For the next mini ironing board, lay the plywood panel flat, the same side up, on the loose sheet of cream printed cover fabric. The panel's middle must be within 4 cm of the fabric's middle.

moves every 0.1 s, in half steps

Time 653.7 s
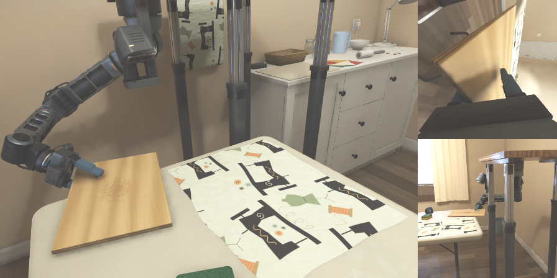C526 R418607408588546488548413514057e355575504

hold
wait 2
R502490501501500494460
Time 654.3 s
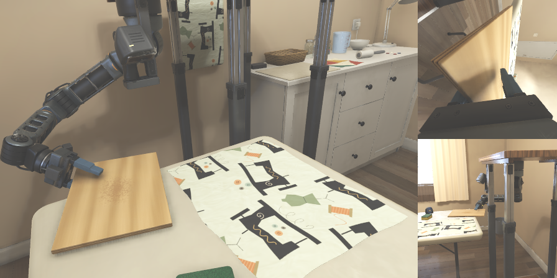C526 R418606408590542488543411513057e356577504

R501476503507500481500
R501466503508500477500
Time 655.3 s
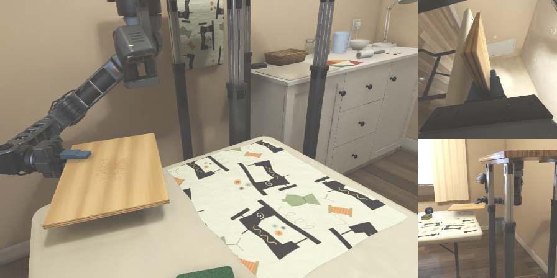C526 R417587408600501491501400499016e361584503

R501494503497500496500
R508494502
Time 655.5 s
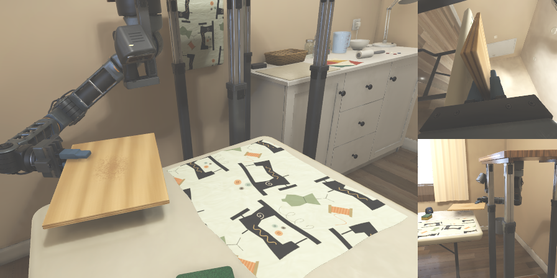C526 R417587408600501491501400499016e361584503

R542490500496498498500
R579486498494494504500e502502481
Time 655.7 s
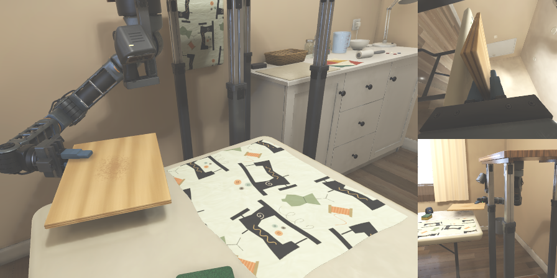C526 R420587408600502491502400499016e361584503

R600484499493492506500e500498471
R601484497493492506500e503498466
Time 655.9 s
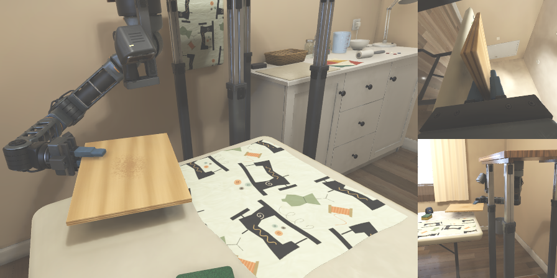C526 R430586408600505494506400501016e360583500

R599484496493492506500e508502460
R599484496494492508500e509500453
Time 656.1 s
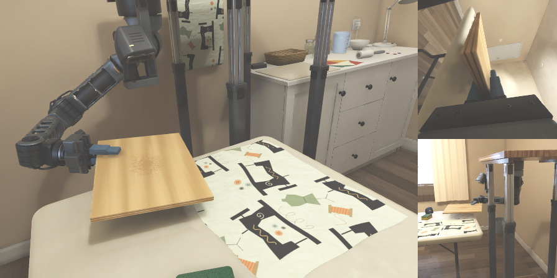C526 R440585407600509496509400503016e361583496

R599484496494492508500
R599484496493492506500
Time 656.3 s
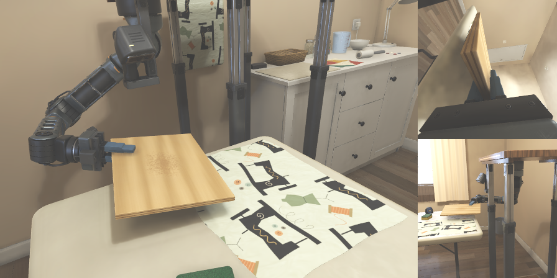C526 R451584406599514499514401504016e361582491

R599484496494492504500
R599486496494494504500e514488434
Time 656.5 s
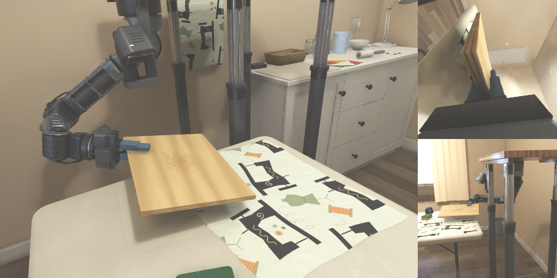C526 R461583406599517501517402506016e362581484

R598486494493494506500e515482427
R598486494493492506500e524484423
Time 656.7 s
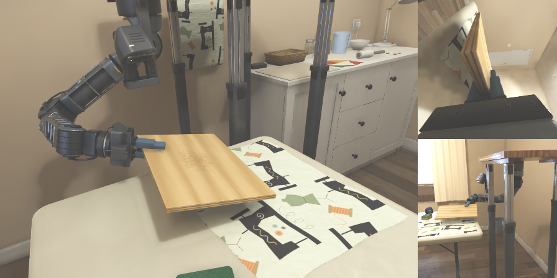C526 R471582405598520503520402508016e363578477

R600486494494492504500e532486420
R598486494494494504500e536484420
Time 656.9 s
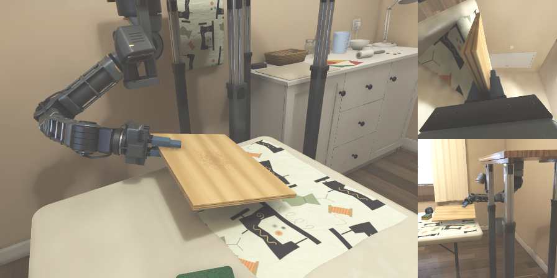C526 R482581404597523505523403510016e366575468

R598488494494494504500e540484420
R596488493494494504500e545480419
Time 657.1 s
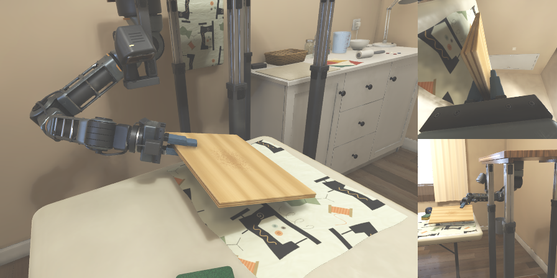C526 R492581403596526507526404512016e369572459

R592490493494494504500e549482424
R586494492492496503500e550486433
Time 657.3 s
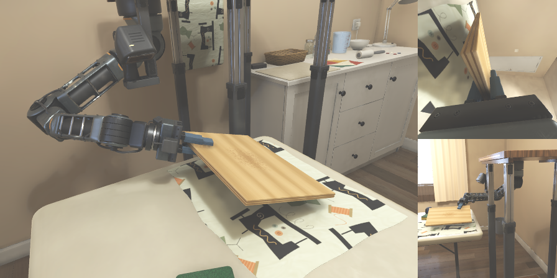C526 R502580402595529509528405514016e374569450

R570504493493496501500e546496449
R551514495496496500500e539506465
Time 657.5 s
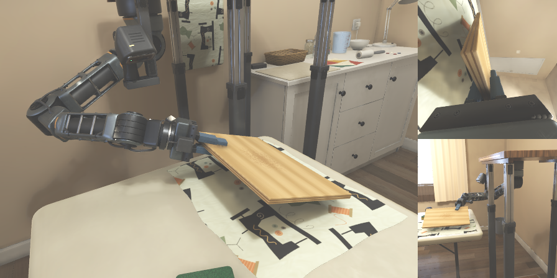C526 R510581401594531510530406516016e379567444

R529524494e527518486
R515528496500500500526e517528501
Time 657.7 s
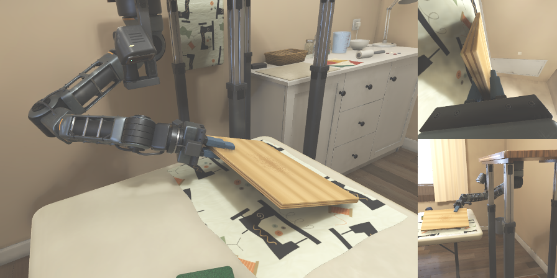C526 R513584401594533511531406516016e382567441

R504518500
hold
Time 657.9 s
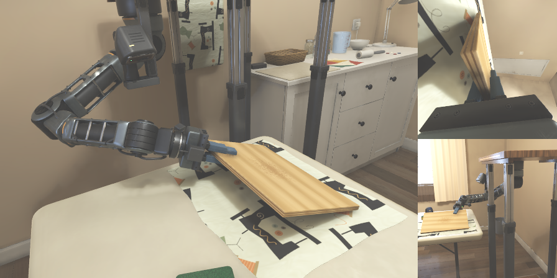C526 R514587400594534511532407516016e383569441

R499496502497500496500
hold
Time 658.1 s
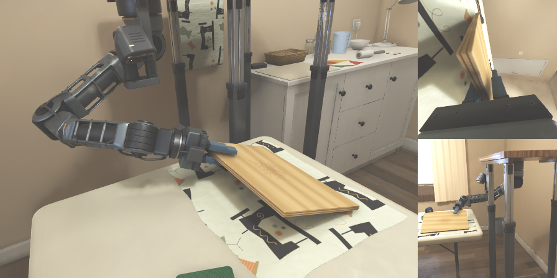C526 R514587400594533510531406516027e383570442

hold
hold
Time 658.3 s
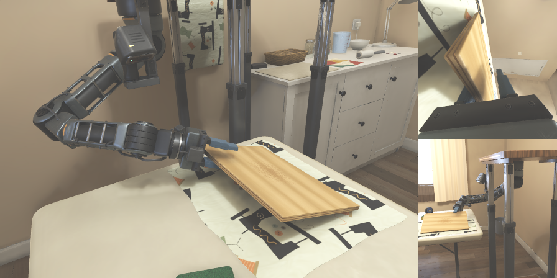C526 R514587400594532510530406517042e383571442

hold
R501498503499500502520
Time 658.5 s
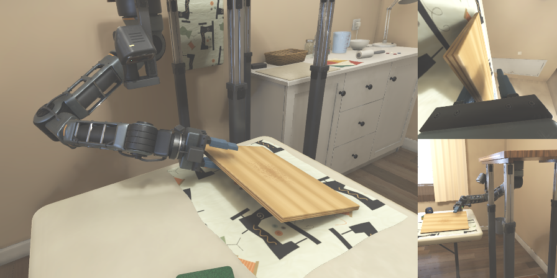C526 R514587400594532510530406517042e383571442

R499510502494500513500
R497524501488500521523
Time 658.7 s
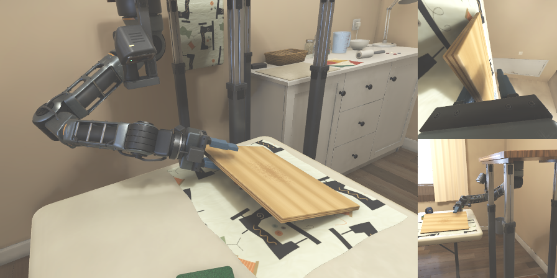C526 R514588400593535510533407518042e383569441

R497526501489500519500
R499522502493500510500
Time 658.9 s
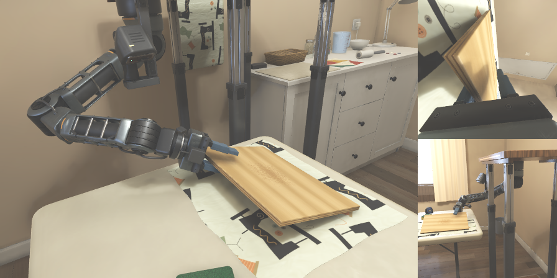C526 R513592400590542508540411522042e382565439

R501516503497500505500
R502512501
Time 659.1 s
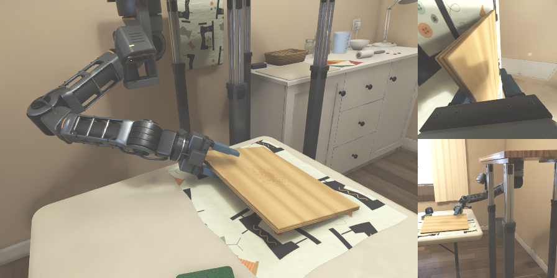C526 R513594400590544508541412523060e382565439

hold
hold
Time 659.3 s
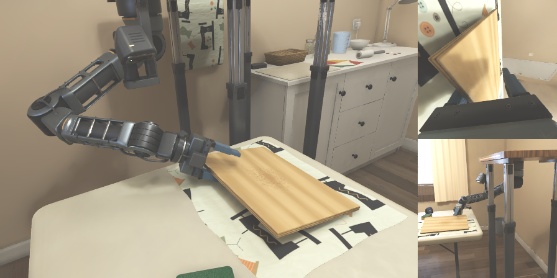C526 R513595400589544508542412522066e383565439

R501496503
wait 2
R501490503e497490496
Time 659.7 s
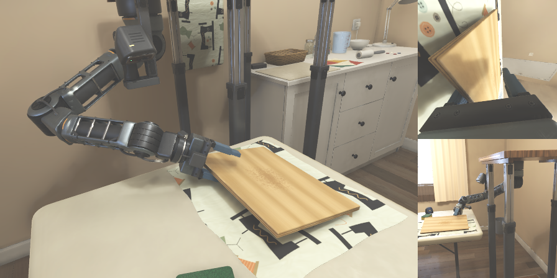C526 R513595400589544508542412522066e383565439

R497484501e495484496
R480486491498500504500
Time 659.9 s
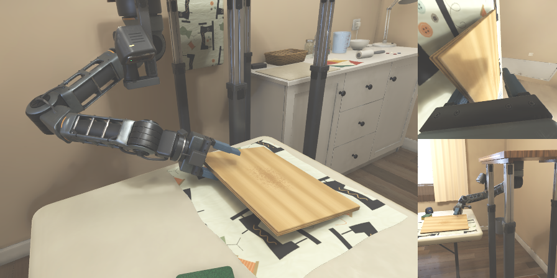C526 R513594400589544508542412523066e382564438

R461494479495500506500
R450498474495500506500
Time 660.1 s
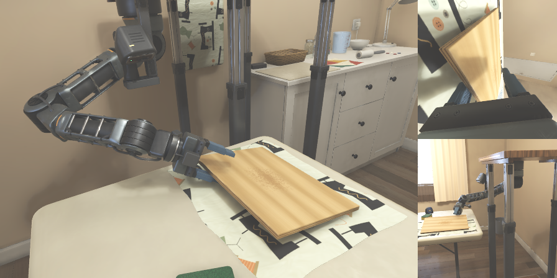C526 R508594397588547507544413524066e380562439

R448496473497500507500
R450494474496500509500e480480508
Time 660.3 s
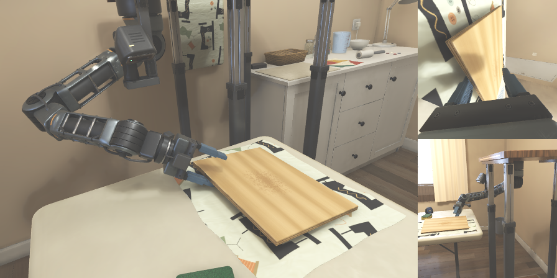C526 R502594394587549507546415525066e378562441

R454490476495500511512e480468504
R460472481492500512500e481454498
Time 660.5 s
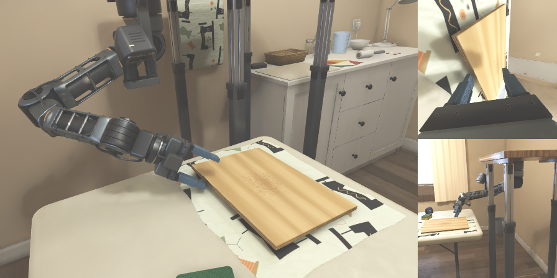C526 R498593391585552505549417527065e376559442

R469452485491500514521e482436491
R482430491490500517500e486412482
